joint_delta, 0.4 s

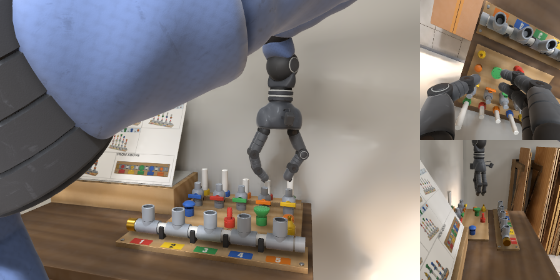R joints 124 36 -120 108 -73 25 36, 732 -203 974, -3 3 -100, -54 84 4, 39, tips 0 -31 176, 15 31 178, -15 30 178. Torso joints 569. Camera -35 -471 1168, 85 51 -14, 51 -86 -1

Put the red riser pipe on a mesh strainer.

R482404481352508541320501t500499500i500500500m500501500 T499
